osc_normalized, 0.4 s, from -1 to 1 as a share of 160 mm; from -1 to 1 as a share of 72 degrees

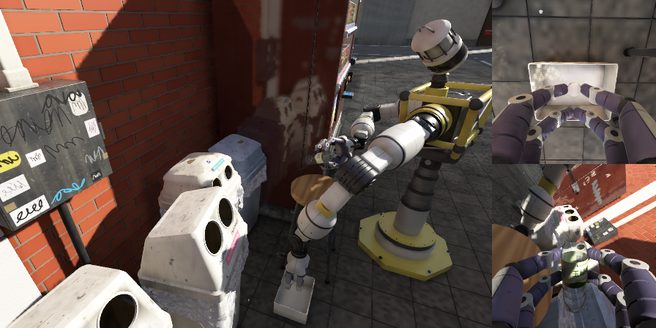R 399 532 741, 10 99 -4, 49 -2 87, 52, tips 30 -38 234, 29 40 234, -29 39 234, -29 -37 234. L 235 901 145, 0 -1 -100, 43 -90 0, 24, tips 30 25 234, 29 -25 233, -29 -11 230, -29 9 230. Camera -320 1735 1440, 66 -57 -48, -66 -75 -1

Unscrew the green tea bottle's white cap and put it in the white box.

[0.004, -0.007, 0.003, -0.001, -0.015, 0.000, 0.63, 0.000, 0.000, 0.000, 0.000, 0.000, 0.000, 0.000, 0.000, 0.000, 0.000, 0.000, 0.000, 0.005, -0.011, -0.045, -0.004, 0.001, 0.001, 0.91, 0.000, 0.000, 0.000, 0.000, 0.000, 0.000, 0.000, 0.000, 0.000, 0.000, 0.000, 0.000]
